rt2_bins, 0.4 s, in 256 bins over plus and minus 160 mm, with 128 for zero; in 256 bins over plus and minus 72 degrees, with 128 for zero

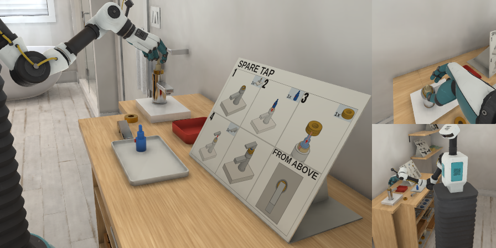R 563 -406 1054, 54 19 -82, 32 -95 0, 35, tips 15 22 125, 24 72 125, 6 72 125, -10 40 66, -21 39 59. Base. Camera -375 -1354 1286, 71 61 -34, 65 -76 0

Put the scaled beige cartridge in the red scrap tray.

0 138 131 110 128 128 128 184 128 132 127 128 126 128 128 126 127 127 128 128 128 128 128 128 128 128
